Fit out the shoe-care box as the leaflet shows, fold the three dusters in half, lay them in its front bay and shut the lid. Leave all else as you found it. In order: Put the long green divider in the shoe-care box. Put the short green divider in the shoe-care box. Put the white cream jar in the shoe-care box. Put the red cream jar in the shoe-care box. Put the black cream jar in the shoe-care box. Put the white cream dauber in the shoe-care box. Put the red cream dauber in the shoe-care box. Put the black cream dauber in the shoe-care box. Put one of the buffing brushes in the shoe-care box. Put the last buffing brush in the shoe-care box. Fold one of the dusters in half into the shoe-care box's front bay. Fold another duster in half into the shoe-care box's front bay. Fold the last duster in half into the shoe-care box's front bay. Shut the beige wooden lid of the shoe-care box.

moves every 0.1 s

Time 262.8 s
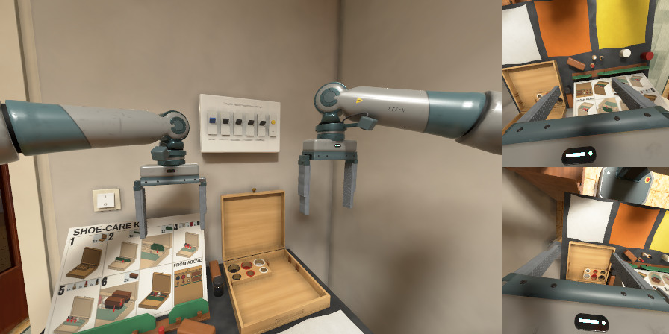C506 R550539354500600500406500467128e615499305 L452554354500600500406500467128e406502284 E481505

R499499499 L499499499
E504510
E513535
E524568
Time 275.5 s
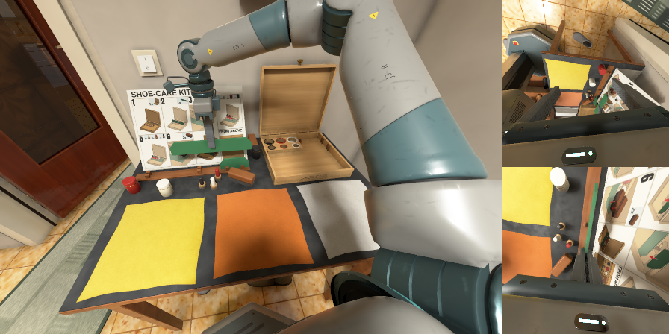C542 R469586374499600501485499599005e549499349 L372548306545587522455500589128e343528215 E474541

R559498510e552505502
R559498510e553511503
R558498509e554517503
R558499510
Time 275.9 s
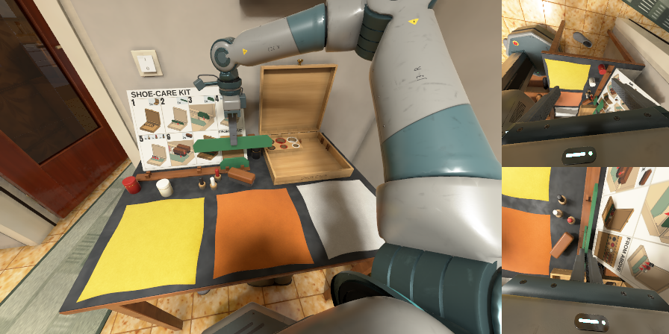C542 R488586377499600501485499599005e568502350 L372548306545587522455500589128e343528215 E474541

R559499510
R559499510
R558498509 L501498499
R558499510e548523494
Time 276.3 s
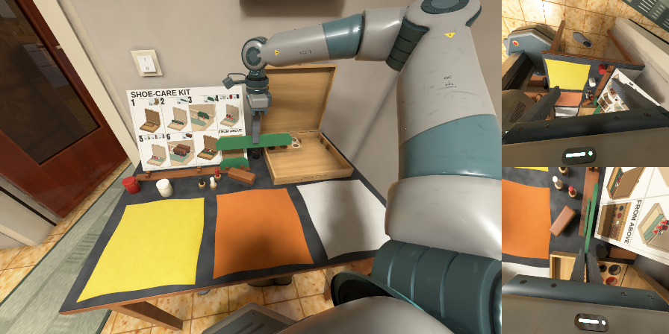C542 R507586381499600501485499599005e586507348 L372548306545587522455500589128e343528215 E474541

R557499513e545524493
R556501516e540522492
R555502520e534518491
R554502523e530516491
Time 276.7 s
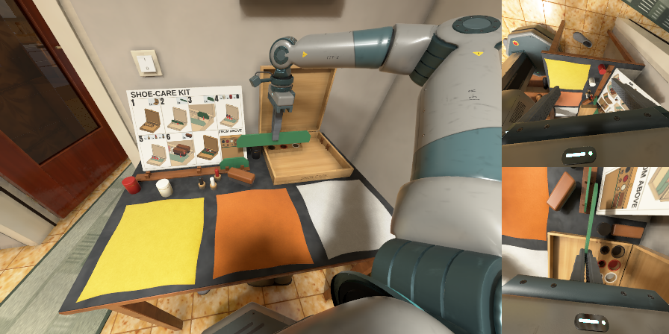C542 R526586386499600500485500599005e601514345 L371548306545587522455500589128e343528215 E474541

R553503524e527515491
R552503525
R552504524e523522494
R549507523e520524496
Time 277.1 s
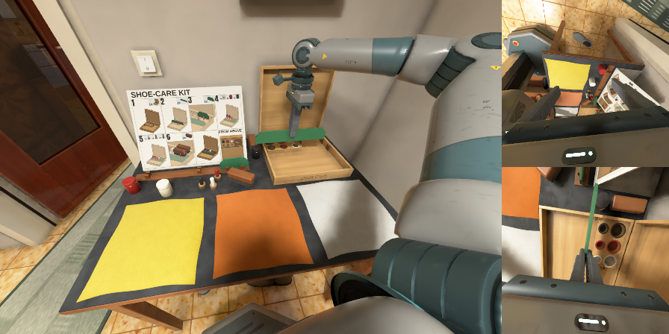C542 R543587395499600500485500599005e611520341 L371548306545587522455500589128e343528215 E474541

R539516518
R527525512
R514526506
R506522502
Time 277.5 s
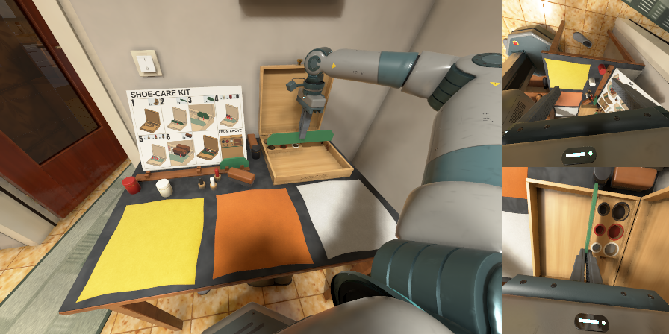C542 R554594400500600500485500599005e616527340 L371548306545587522455500589128e343528215 E474541

R502513500
hold
hold
hold
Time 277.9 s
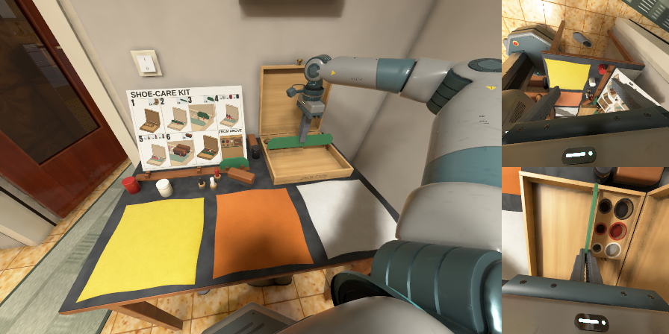C542 R554598400500600500485500599005e616529341 L371548306545587522455500589128e343528215 E474541

hold
hold
hold
R499499499
R498499499
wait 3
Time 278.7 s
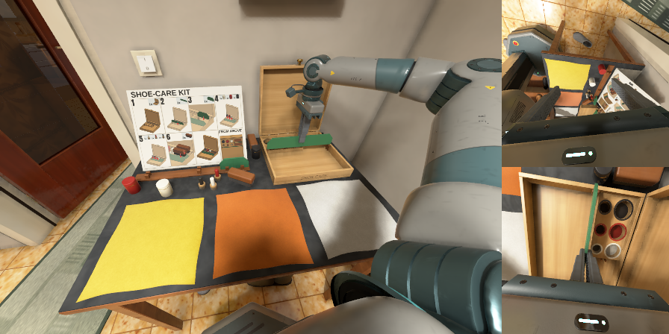C542 R554598400500600500485500599005e616529341 L371548306545587522455500589128e343528215 E474541

hold
R500499500
hold
R500500502
R500500502500499500500
R500500502
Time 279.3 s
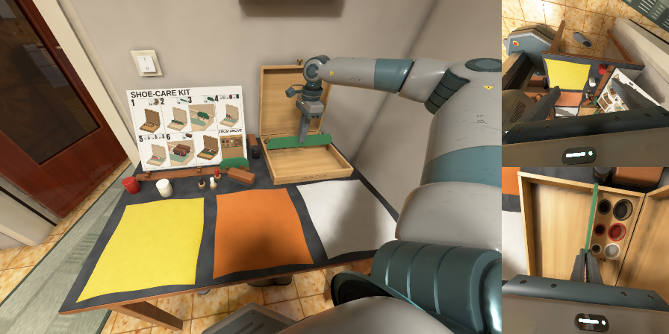C542 R554598401500600500484500599005e615529341 L371548306545587522455500589128e343528215 E474541

R499500502
hold
hold
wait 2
R501500499
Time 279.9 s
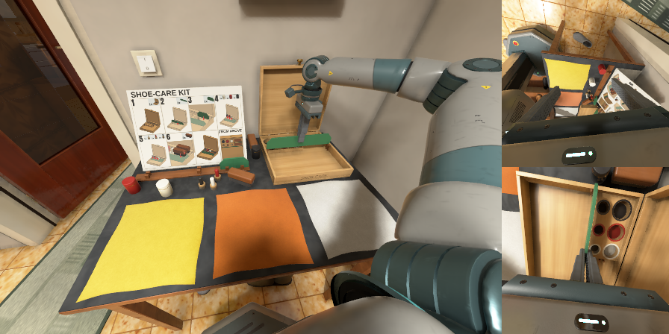C542 R553599401500600500484500599005e615529342 L371548306545587522455500589128e343528215 E474541

hold
R501502499
R500504499
R500505499
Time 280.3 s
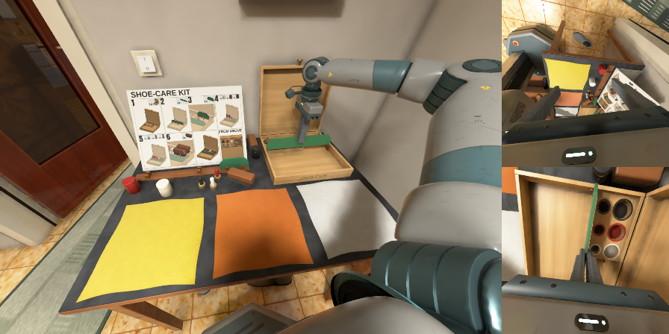C542 R553600401500600500484500599005e615529342 L371548306545587522455500589128e343528215 E474541

R500505499
R501504499
R501504499
hold
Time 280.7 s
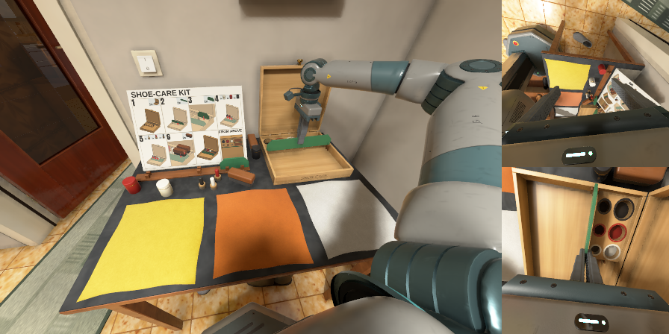C542 R554601402502600501484500599005e615529342 L371548306545587522455500589128e343528216 E474541

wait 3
R501500499
R501499499
R501497499499501502500
R501497499
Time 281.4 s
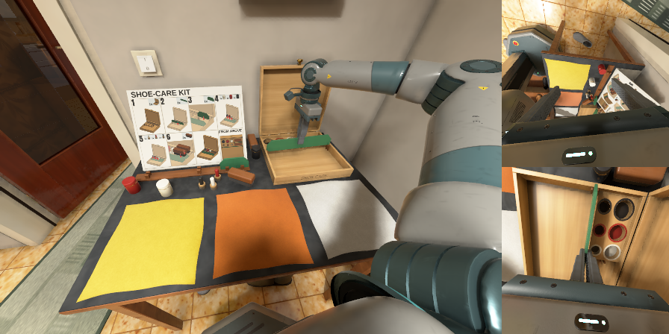C542 R553601401501600500484500599005e615530342 L371548306545587522455500589128e343528215 E474541

R501498499500501502500
R501499499
R500501499
R500503499
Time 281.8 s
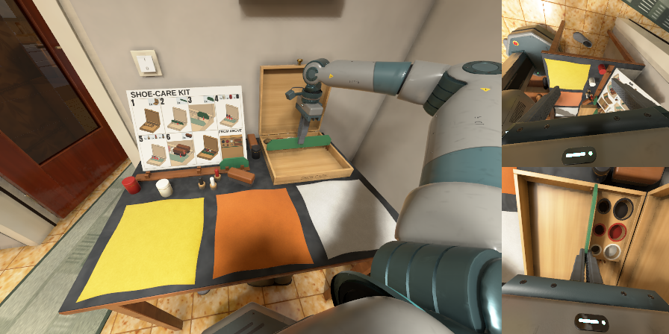C542 R554601401499600500485500599005e616530341 L371548306545587522455500589128e343528215 E474541

R500504499
R501503499
hold
hold
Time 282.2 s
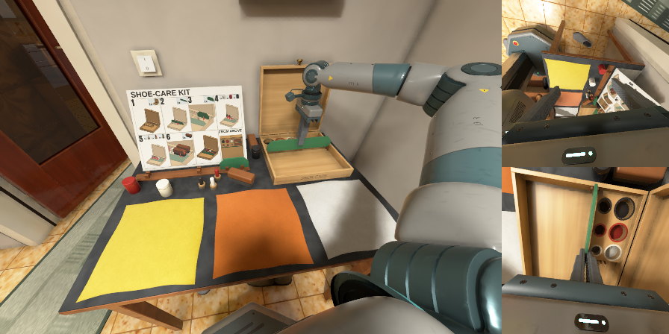C542 R554602401499600500485500599005e616531342 L371548306545587522455500589128e343528215 E474541

R500499499
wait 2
R500500499
R500501499
R500503499
R500504499
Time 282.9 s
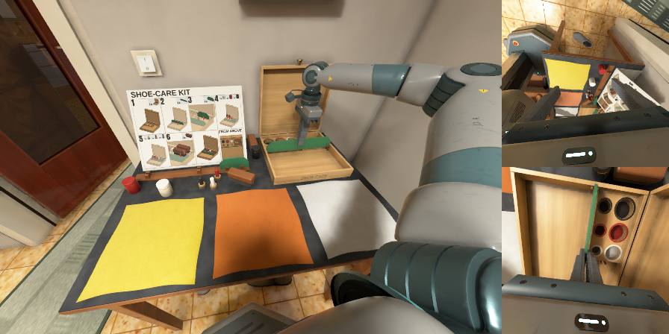C542 R554603401499600500485500599005e616531342 L371548306545587522455500589128e343528215 E474541

R500506499
R500507499
R501507499
R501507499
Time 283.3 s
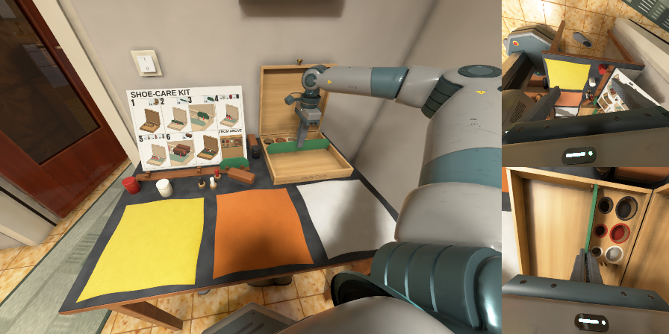C542 R554605401499600500485500599005e616532342 L371548306545587522455500589128e343528215 E474541

R500507499
R500506499
R500504499
R501503499
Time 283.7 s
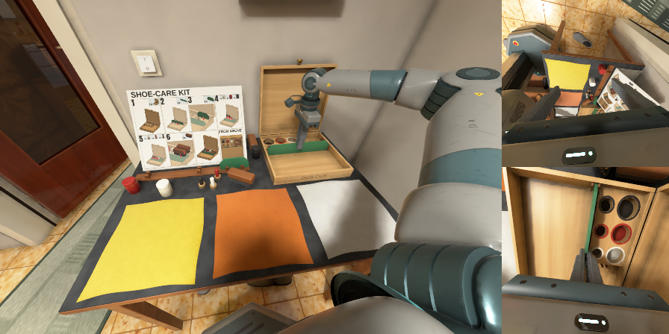C542 R554607401498600500485499599005e616533342 L371548306545587522455500589128e343528215 E474541

Re496497502
hold
hold
hold
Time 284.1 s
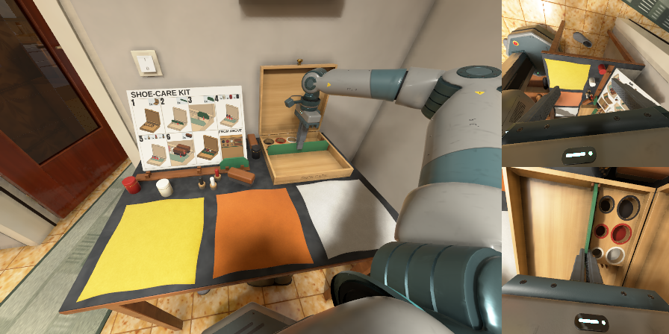C542 R554607401498600500485499599005e616532342 L371548306545587522455500589128e343528216 E474541

hold
R501501499
R501500499500500499519
hold
R500499499
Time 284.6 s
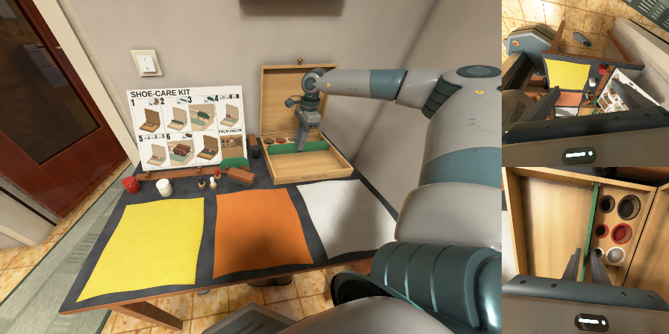C542 R554608401499600500485500599024e616532342 L371548306545587522455500589128e343528215 E474541

hold
R500497499
R500494499
R500488499
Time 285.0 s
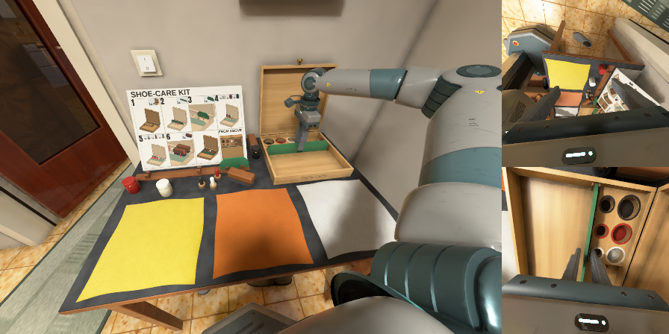C542 R554607401499600500485500599024e616532342 L371548306545587522455500589128e343528215 E474541

R500478499
R500470499
R501470499
R500477499
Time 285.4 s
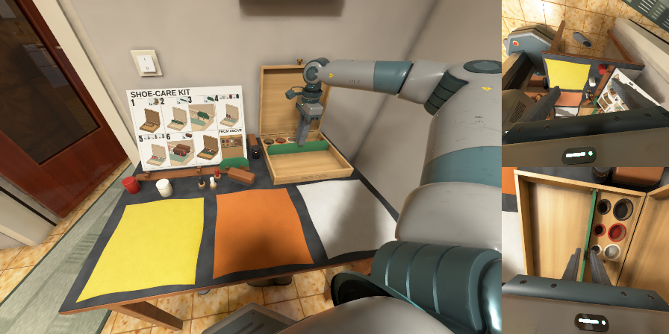C542 R554599401499600501485499599024e616529341 L371548306545587522455500589128e343528215 E474541

R500486499
hold
hold
hold
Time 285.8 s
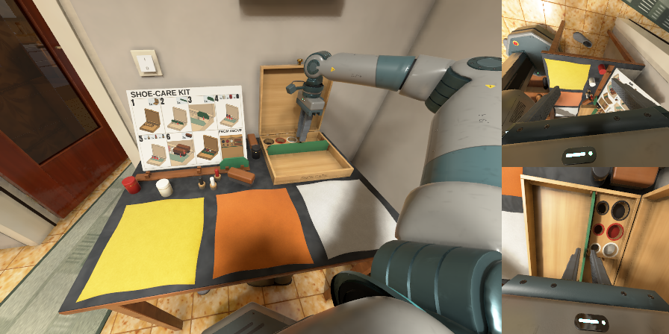C542 R553596401499600500485500599024e615528341 L371548306545587522455500589128e343528215 E474541

hold
R496496498
R490492495
R480485491
R470480487e482483507
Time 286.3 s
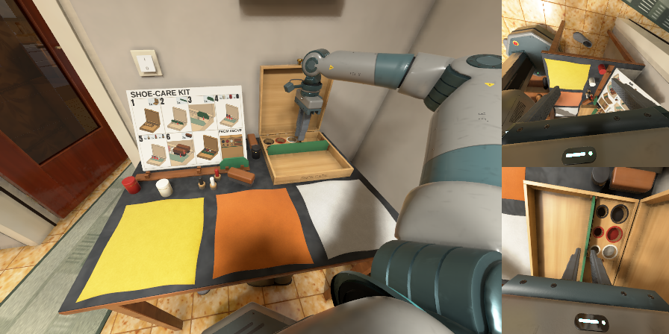C542 R551594400499600500485500599024e614527342 L371548306545587522455500589128e343528215 E474541

R460480483
R453484481
R450491479
R448495479
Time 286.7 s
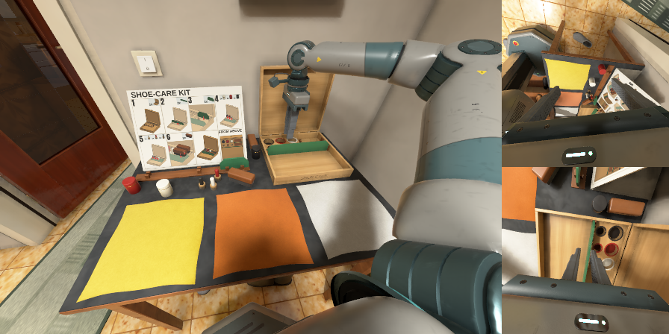C542 R536589394500600501485499599024e606521345 L371548306545587522455500589128e343528215 E474541

R447498479e465486513
R447499479500500500500e462485513
R447499479e460486513
R447499478e459488512
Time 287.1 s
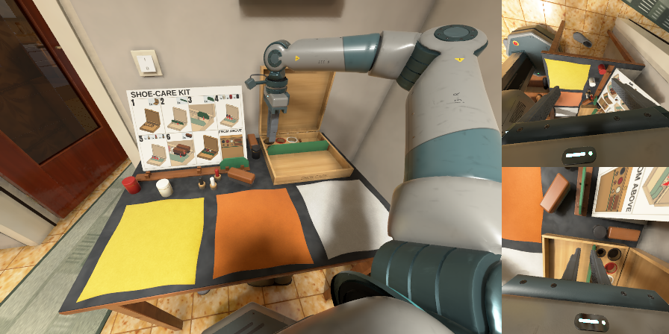C542 R518588387500600501485499599024e595516349 L371548306545587522455500589128e343528215 E474541

R447499479e458490512
R447500479e456491511
R448501479e456492510
R450505480e456495509
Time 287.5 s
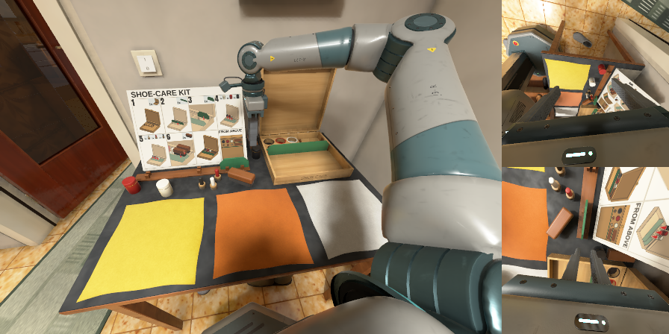C542 R500588381500600501485499599024e581512352 L371548306545587522455500589128e343528215 E474541

R456514483e460500509
R464522487
R474523491
R484519494
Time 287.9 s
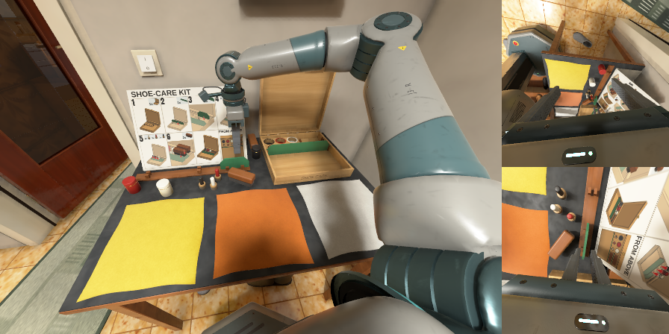C542 R487594376500600500485500599024e569513355 L372548306545587522455500589128e343528215 E474541

R492511496
R497505498
hold
hold
